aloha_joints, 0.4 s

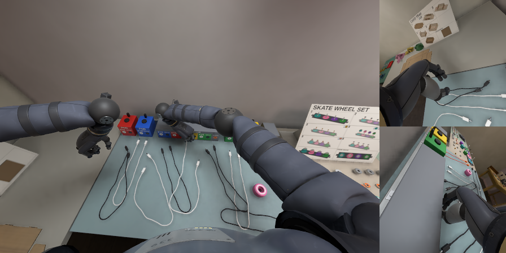R joints 74 -7 -101 45 -102 109 -8, 536 -44 48, 1 -2 -100, -46 -89 1, 5, tips 13 38 124, 25 57 126, 6 58 125, -10 43 56, -22 41 51. L joints 99 51 -108 122 -100 114 -10, 419 300 205, 6 1 -100, 17 -99 0, 24, tips 15 -27 124, 23 -66 125, 6 -67 125, -10 -40 66, -21 -39 60. Torso joints 733. Base. Head -7 50. Camera 124 -9 640, 64 -8 -76, -12 -99 0
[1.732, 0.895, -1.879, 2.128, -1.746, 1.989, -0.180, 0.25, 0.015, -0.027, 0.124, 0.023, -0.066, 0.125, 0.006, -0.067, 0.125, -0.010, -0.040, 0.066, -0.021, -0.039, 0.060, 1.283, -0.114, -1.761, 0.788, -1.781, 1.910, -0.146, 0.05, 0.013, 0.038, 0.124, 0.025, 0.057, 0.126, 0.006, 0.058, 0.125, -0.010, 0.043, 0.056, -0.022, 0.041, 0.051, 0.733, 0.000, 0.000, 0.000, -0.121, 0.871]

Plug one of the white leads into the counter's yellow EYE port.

[1.728, 0.888, -1.881, 2.108, -1.750, 1.984, -0.194, 0.26, 0.015, -0.027, 0.124, 0.024, -0.067, 0.125, 0.006, -0.067, 0.125, -0.010, -0.040, 0.066, -0.021, -0.038, 0.060, 1.266, -0.227, -1.762, 0.481, -1.785, 1.886, -0.240, 0.00, 0.017, 0.055, 0.117, 0.022, 0.046, 0.122, 0.006, 0.050, 0.122, -0.010, 0.043, 0.056, -0.021, 0.041, 0.051, 0.733, 0.000, 0.000, 0.000, -0.121, 0.872]
